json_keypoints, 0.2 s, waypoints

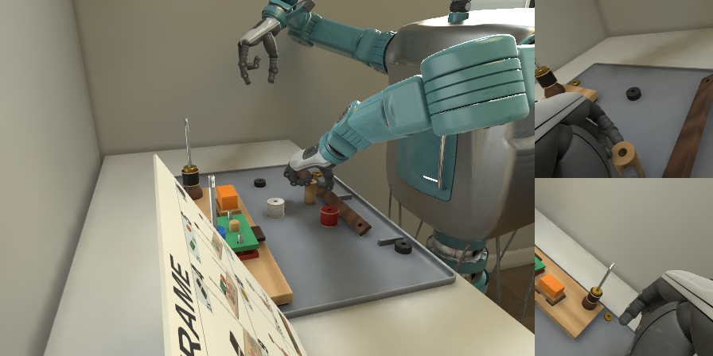R 468 -201 267, -3 20 -98, 99 15 0, 27, tips 15 17 124, 15 76 125, 6 43 74. L 395 -44 42, -24 -33 -91, -81 58 0, 16, tips 17 -25 106, 17 -69 108, 6 -44 74. Base. Camera 708 698 384, -26 -89 -37, -96 28 -1
{"right": {"points": [471.7, -224.4, 384.4, 445.1, -204.5, 266.7, 491.8, -197.5, 266.8], "thumb": [14.9, 17.4, 124.2], "index": [15.1, 75.9, 125.2], "middle": [6.4, 43.5, 73.8]}, "left": {"points": [423.6, -4.7, 152.0, 380.3, -33.3, 42.3, 409.9, -54.6, 42.2], "thumb": [16.6, -24.7, 106.4], "index": [17.1, -68.6, 107.8], "middle": [6.3, -43.7, 73.9]}, "base": [0.0, 0.0, 0.000]}

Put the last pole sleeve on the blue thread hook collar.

{"right": {"points": [471.6, -224.3, 384.6, 444.9, -204.4, 266.9, 491.7, -197.4, 267.0], "thumb": [15.0, 17.3, 124.2], "index": [15.2, 75.4, 125.2], "middle": [6.4, 43.7, 73.7]}, "left": {"points": [423.7, -4.7, 152.1, 381.7, -34.3, 42.4, 408.6, -53.6, 42.3], "thumb": [17.6, -26.0, 106.4], "index": [18.1, -63.7, 107.8], "middle": [6.3, -43.8, 73.4]}, "base": [0.0, 0.2, 0.000]}
